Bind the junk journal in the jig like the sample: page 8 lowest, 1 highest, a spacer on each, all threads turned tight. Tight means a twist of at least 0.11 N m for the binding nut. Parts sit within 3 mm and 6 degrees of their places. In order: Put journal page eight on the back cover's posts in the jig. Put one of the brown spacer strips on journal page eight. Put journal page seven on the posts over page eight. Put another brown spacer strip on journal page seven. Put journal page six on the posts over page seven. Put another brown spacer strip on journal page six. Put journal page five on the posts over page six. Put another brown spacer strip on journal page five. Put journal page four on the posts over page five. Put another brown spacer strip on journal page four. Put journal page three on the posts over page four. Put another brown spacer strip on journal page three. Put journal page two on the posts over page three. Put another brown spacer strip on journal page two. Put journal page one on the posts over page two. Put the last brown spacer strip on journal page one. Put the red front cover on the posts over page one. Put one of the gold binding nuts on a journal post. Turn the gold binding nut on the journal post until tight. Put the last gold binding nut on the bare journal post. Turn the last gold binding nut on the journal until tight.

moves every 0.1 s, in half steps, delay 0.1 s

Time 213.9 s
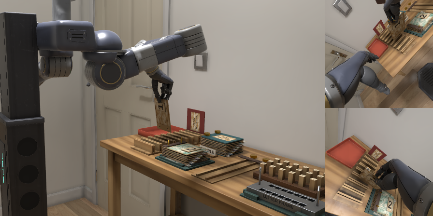C510 R500554622500600500577500564000t515541623i522555625m501552624r491535565l479540552e523493541 L433542645491599492408488463096t515512623i521394624m504394625r487393622l472396602e353534657

R571492411500502504500e529504388
R574498408501510513500e521512380
R574498408503518523500e518542377
R576500407503526533500e511568382
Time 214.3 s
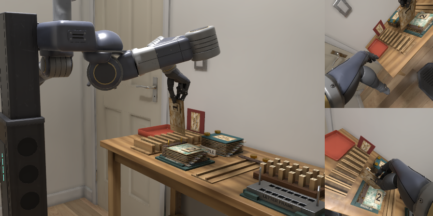C510 R516552603494600501580505560000t515541623i522555625m501552624r491535565l479540552e529495517 L433542645490599493408488463096t515512623i521394624m504394625r487393622l472396602e353534657

R578502406503534542500e498564388
R575502405503536544500e485548398
R567502411504536546500e479538415
R545502433504536546500e484532446
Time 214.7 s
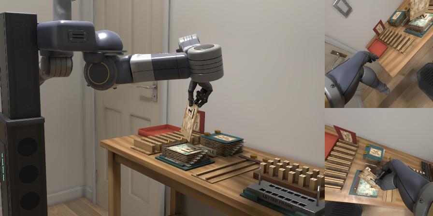C510 R532552583464593509587530539000t515541623i522555625m501552624r491535565l479540552e529508491 L433542645490599493408488463096t515512623i521394624m504394625r487393622l472396602e353534657

R524502455503536544500
R509502475503536544500
R498504486502538547500
R495506489502536547500
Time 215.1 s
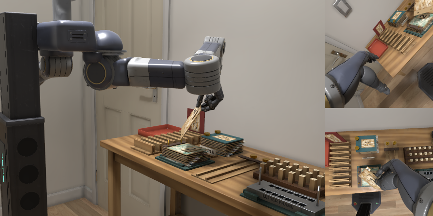C510 R536552575439574526579559517000t515541623i522555625m501552624r491535565l479540552e526515482 L433542645490599493408488463096t515512623i521394624m504394625r487393622l472396602e353534657

R493506490504536546500
R493510488504536546500
R493516488504536546500e488534481
R493532490503536544500
